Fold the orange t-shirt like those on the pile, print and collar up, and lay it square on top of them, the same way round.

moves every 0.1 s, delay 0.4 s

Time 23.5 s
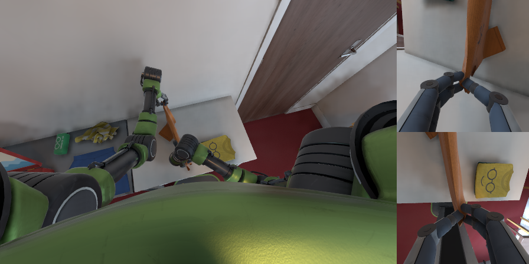C569 R485695288522597510588476540000t500493644i512504646m488505646e563652249 L445695374530594514414533461000t500506644i512494646m488496646e444641286

R503486506506489490500 L473486487505489491500
R504486510507488490500 L471486487506488491500
R504486513507486490500 L469486487506487492500
R505487516508485490500 L468486486507485492500
R506487519509485490500 L468487486507485493500
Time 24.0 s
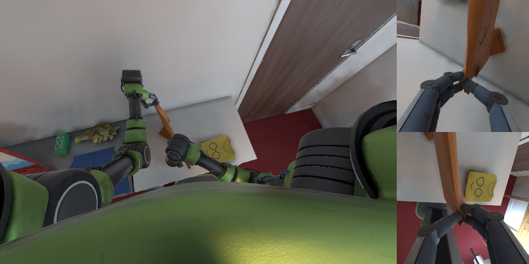C569 R486689290533592521577461550000t500493644i512504646m488505646e557653252 L434689369540588526427548452000t500506644i512494646m488496646e439644279

R506488522509484490500 L468487485507484493500
R506488525510483490500t500531479 L468488485507483494500
R506489527510483491500 L469488484507483494500
R505489529510483493500 L471489484507483495500
R505490531509483494500 L473489484506483496500
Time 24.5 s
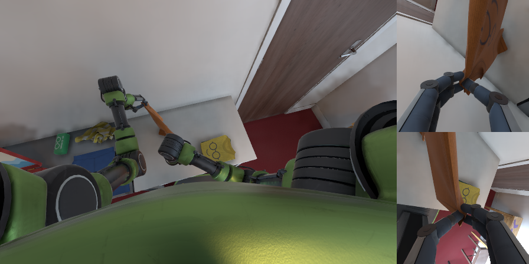C569 R488683298539583540558444559000t500494644i512504645m488505646e553653254 L420683364543579544445561443000t500506644i512494646m488496646e434647270

R504490532508483495500 L475490484506483496500
R504491532507483496500 L477490485505483497500
R503491532506484497500 L480491485505484498500
R502492532505484498500 L482491486504485499500
R501493532504485499500 L485493487503485499500
